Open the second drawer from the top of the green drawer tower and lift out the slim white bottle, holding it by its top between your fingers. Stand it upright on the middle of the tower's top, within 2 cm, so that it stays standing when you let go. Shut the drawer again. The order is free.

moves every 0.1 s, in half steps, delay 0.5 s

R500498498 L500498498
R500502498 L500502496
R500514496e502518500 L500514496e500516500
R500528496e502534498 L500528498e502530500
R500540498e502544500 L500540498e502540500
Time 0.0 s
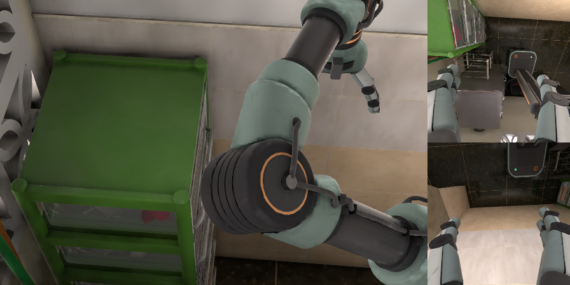C553 R719737404500600500400500508126t500425646i512574647m488574647e761664338 L541708422500600500600500492126t500575645i512426647m488426647e510657349

R502550498e508556503 L500550498e492552503
R500552498e511560505 L502552496e490556503
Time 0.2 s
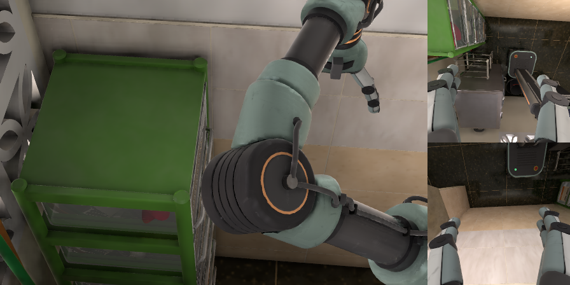C553 R719737404500600500400500508126t500425646i512574647m488574647e761664338 L541708422500600500600500492126t500575645i512426647m488426647e510656349

R500548498e506552503 L502546496e494550501
R500538498e498538498 L500538498e502540498
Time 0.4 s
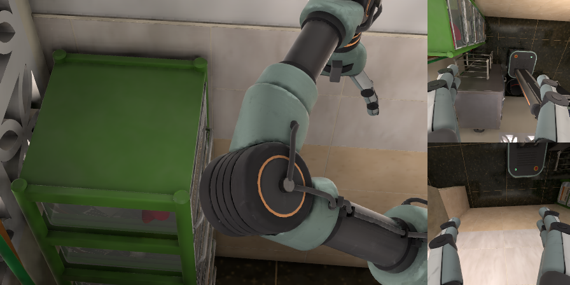C553 R719740403500600500400500508126t500425646i512574647m488574647e761665338 L541710422500600500600500492126t500575645i512426647m488426647e509658350

R500538496e498540498 L498540498e502542500
R502538496e500542498 L500538496e502540500
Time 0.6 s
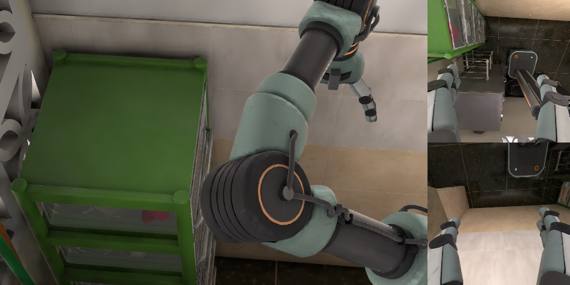C553 R719744404500600500400500508126t500425646i512574647m488574647e761670338 L541715422500600500600500492126t500575645i512426647m488426647e510662350

R500540498e500542500 L500540496e500542500
R500540500e498540500 L500540498e502542500
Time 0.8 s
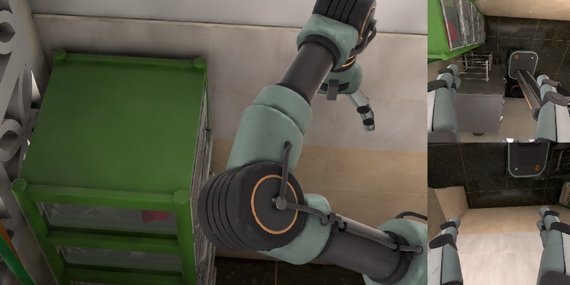C553 R719750404500600500400500508126t500425646i512574647m488574647e763676338 L541721422500600500600500492126t500575645i512426647m488426647e508668350

R500542498e500542500 L500542498e500542500
R500540498e500542500 L500538498e502540500
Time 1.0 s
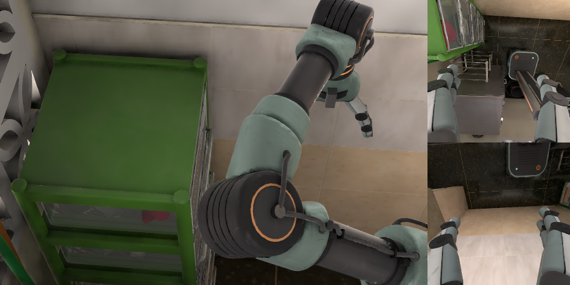C553 R719754404500600500400500508126t500425646i512574647m488574647e763681338 L541725422500600500600500492126t500575645i512426647m488426647e508673350

R500532496e494532497 L500532498e508532497
R502516498e489514493 L500518498e512518495
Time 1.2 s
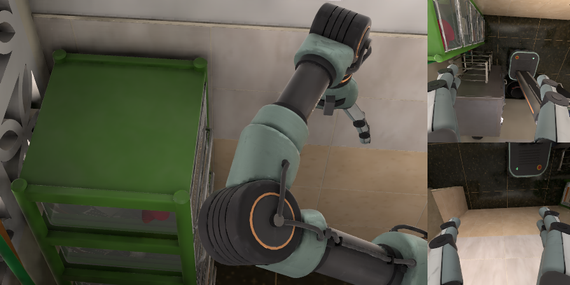C553 R719759403500600500400500508126t500425646i512574647m488574647e763685338 L541730422500600500600500492126t500575645i512426647m488426647e508677350

hold
R500500498
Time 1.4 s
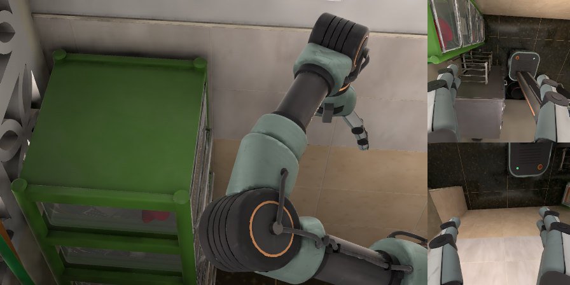C553 R719763404500600500400500508126t500425646i512574647m488574647e762690338 L541734422500600500600500492126t500575645i512426647m488426647e508682350

hold
hold
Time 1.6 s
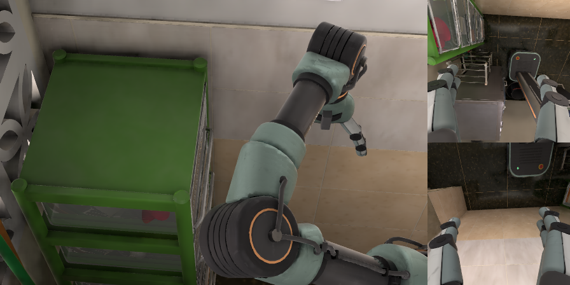C553 R719768404500600500400500508126t500425646i512574647m488574647e762694338 L541739422500600500600500492126t500575645i512426647m488426647e508686350

hold
L501508512506494495500t500492500i500508500m500508500
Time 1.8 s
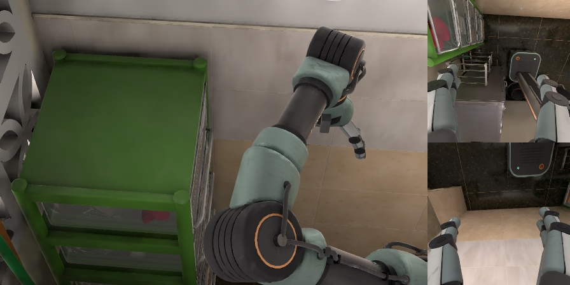C553 R719769404500600500400500508126t500425646i512574647m488574647e761696338 L541740422500600500600500492126t500575645i512426647m488426647e510689349

L503520530511486491500t500488500i500512500m500512500
L503534548515480486500t500489500i500511500m500511500
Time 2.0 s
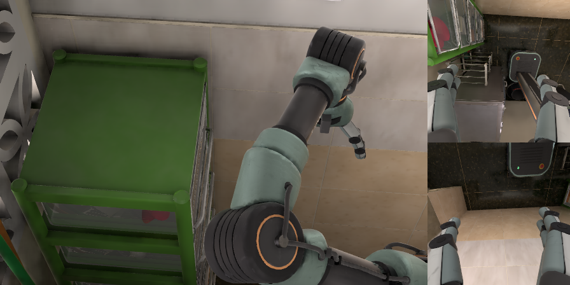C553 R719769404500600500400500508126t500425646i512574647m488574647e761696337 L541740422500600500600500492126t500575645i512426647m488426647e510688349

L502544562516476484500t500491500i500511500m500511500
L503552570520476482500t500493500i500511500m500511500
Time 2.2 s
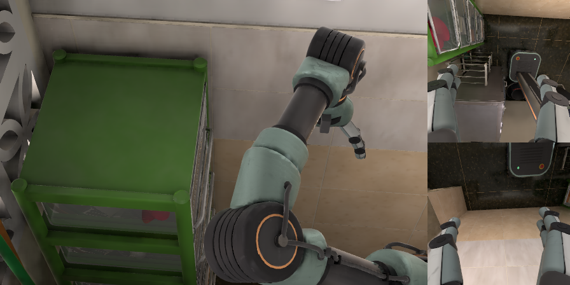C553 R719769404500600500400500508126t500425646i512574647m488574647e761696338 L541740422500600500600500492126t500575645i512426647m488426647e510688349

L506558576522474482500t500494500i500511500m500511500
L506562580524474481500t500494500i500511500m500511500
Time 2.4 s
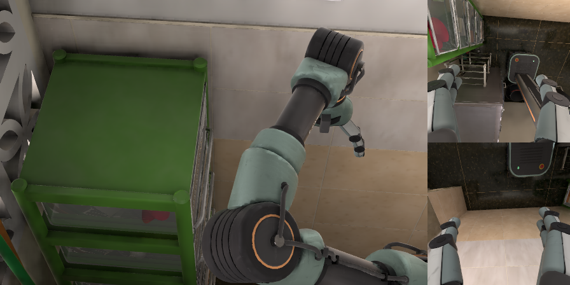C553 R719769404500600500400500508126t500425646i512574647m488574647e761696338 L541741424502600502600498495122t500570646i512431647m488431647e509690350

L504566582524474481500t500494500i500511500m500511500
L502570580524474481500t500493500i500511500m500511500
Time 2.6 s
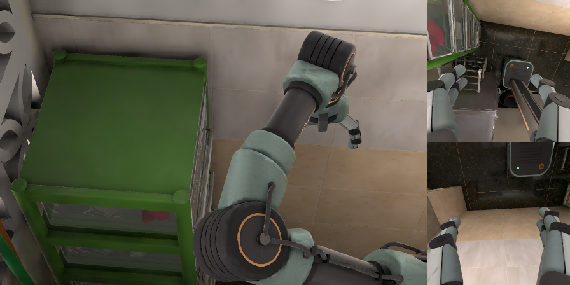C553 R719769404500600500400500508126t500425646i512574647m488574647e761696338 L542745430507599508600493502108t500563646i512438647m488438647e506694353

L500572576524476481500t500492500i500511500m500511500
L501566566522480484500t500491500i500510500m500510500e490640535
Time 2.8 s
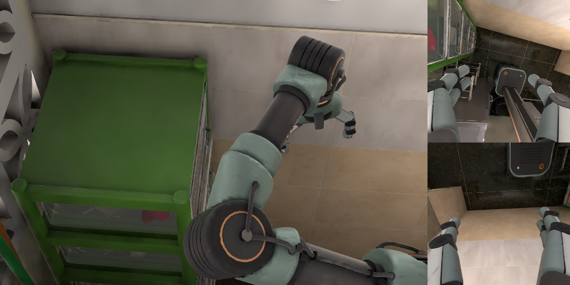C553 R719769404500600500400500508126t500425646i512574647m488574647e761696338 L543751438513598516598486510096t500558646i512445647m488445647e502701357

L502554556519484486500t500491500i500505500m500505500e501612526
L501546546517486490500t500491500i500504500m500504500e505558512
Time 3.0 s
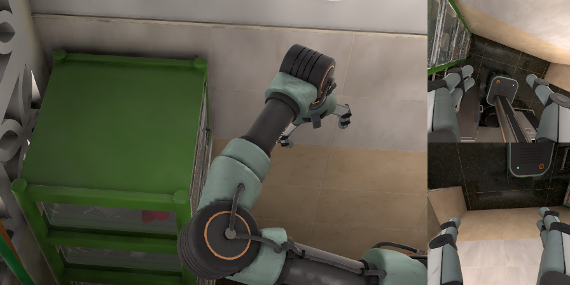C553 R719769404500600500400500508126t500425646i512574647m488574647e761696338 L543758447517595525596478518086t500555646i512452647m488452647e499709361

L498552542517484490500t500490500e500494498
L496556541517484488500t500497499i500505499m500505499e497486492
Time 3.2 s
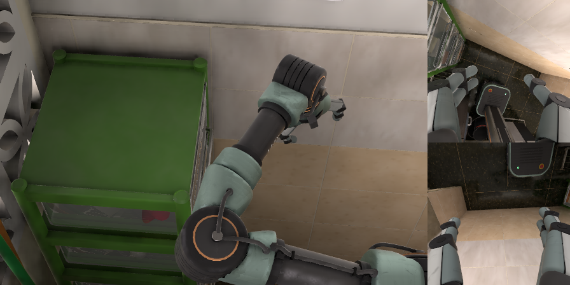C553 R719769404500600500400500508126t500425646i512574647m488574647e761696338 L543766456521592534592469525075t500551646i512458647m488458647e496719365

L492556539519486486500t500499500i500501500m500501500e501508494
L490566541523484486500t500498500e501542494
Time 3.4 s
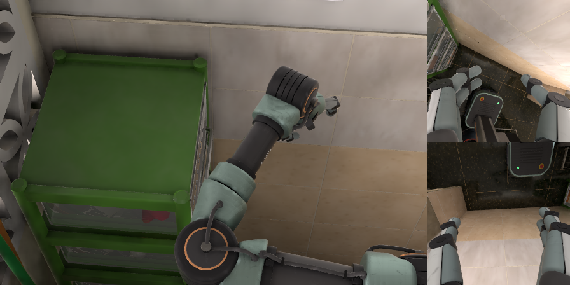C553 R719769404500600500400500508126t500425646i512574647m488574647e761696337 L544773463524587542588462528064t500545646i512464647m488464647e495735368

L486576544524482483500t500497500
L484584542526482481500m500499500
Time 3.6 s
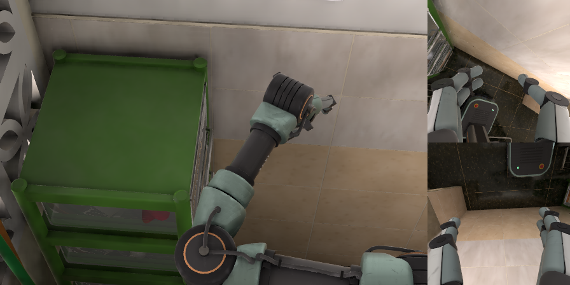C553 R719769404500600500400500508126t500425646i512574647m488574647e761696337 L544778468526584548585457531057t500540646i512466647m488466647e495742369

L482586538528482483500
L481588532530480483500
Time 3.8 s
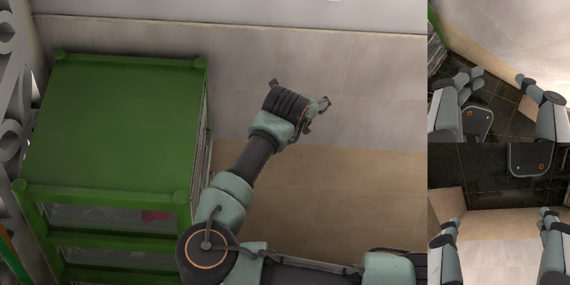C553 R719769404500600500400500508126t500425646i512574647m488574647e761696338 L543784473527579554581451532052t500537646i512468647m488468647e495740369

L483588526530478483500
L482584520529478485500
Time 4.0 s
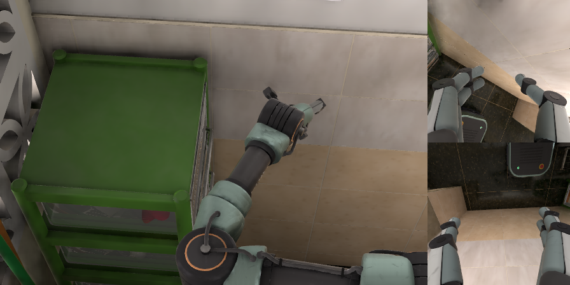C553 R719769404500600500400500508126t500425646i512574647m488574647e761696338 L542791478527573562576444533051t500536646i512468647m488468647e495744368

L482582516529478485500
L481582512527476485500
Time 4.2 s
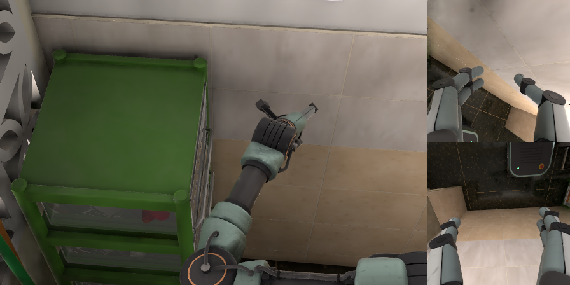C553 R719769404500600500400500508126t500425646i512574647m488574647e761696337 L540800482528565570569435532050t500535646i512467647m488467647e497758367

L481582506527474485500
L480574502525472487500
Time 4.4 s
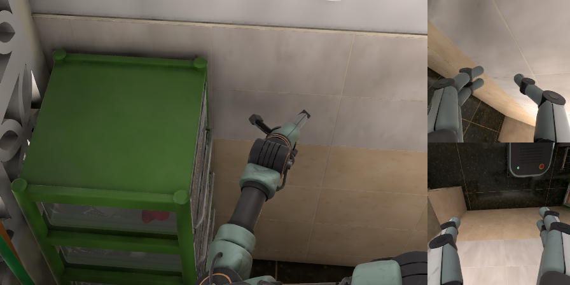C553 R719769404500600500400500508126t500425646i512574647m488574647e761696337 L538810486527555579562427529050t500534646i512467647m488467647e501771364

L482572498525470489500
L487556495519474492500
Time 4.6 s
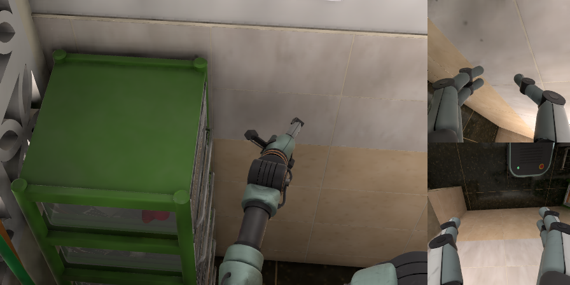C553 R719769404500600500400500508126t500425646i512574647m488574647e761696337 L536818489523545586556421526050t500534646i512467647m488467647e508783361

L489538491513480493500
L487526491508482495500
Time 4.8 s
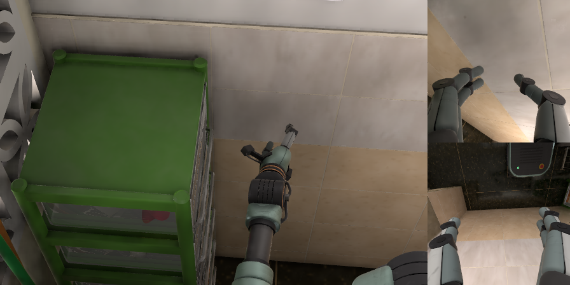C553 R719769404500600500400500508126t500425646i512574647m488574647e761696338 L534827490518535592549416523050t500534646i512467647m488467647e515792358

L487524491506484497500
L489524491506484495500
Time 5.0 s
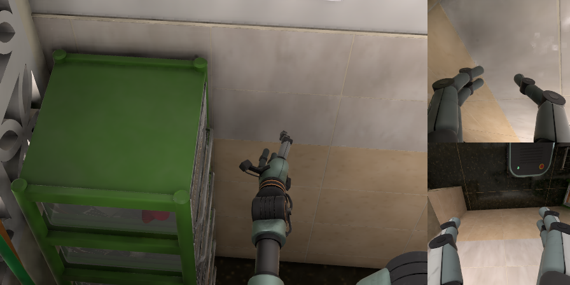C553 R719769404500600500400500508126t500425646i512574647m488574647e761696338 L532835490510526596543412520050t500534646i512467647m488467647e523800357

L486530485509476493500
L482538478511468493500
